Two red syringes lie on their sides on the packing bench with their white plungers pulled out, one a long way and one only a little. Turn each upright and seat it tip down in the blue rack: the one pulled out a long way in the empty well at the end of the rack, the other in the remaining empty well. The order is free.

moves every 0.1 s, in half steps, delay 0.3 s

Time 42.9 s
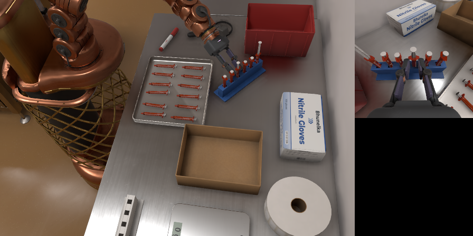C556 R529717447556550434423500436019e455655523

R457466557
R453454560499502502532
R458446555
R464446546499502502520
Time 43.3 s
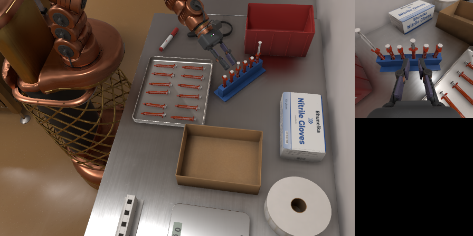C556 R523714454556550434424501435023e450652529

R473454530
R485468519
R495484509
hold
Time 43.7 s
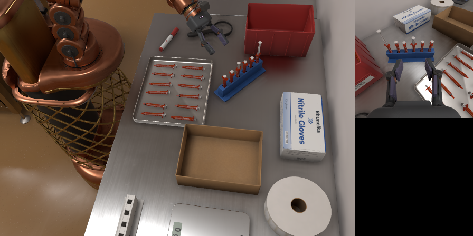C556 R514703464556550434424501435055e439641537

hold
hold
hold
hold
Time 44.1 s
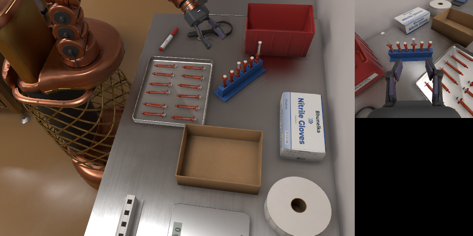C556 R513700466556550434423500436054e436637537

hold
hold
hold
hold
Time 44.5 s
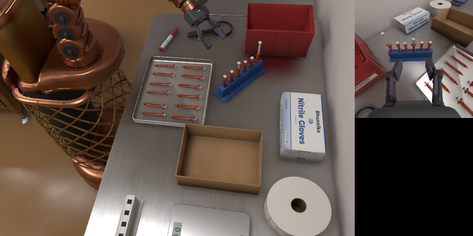C556 R513700466555550434423500436055e436637537

hold
hold
hold
hold
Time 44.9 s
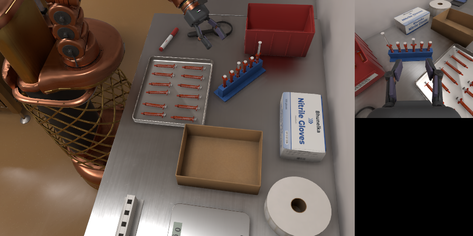C556 R513700466555550434423500436055e436637537

done
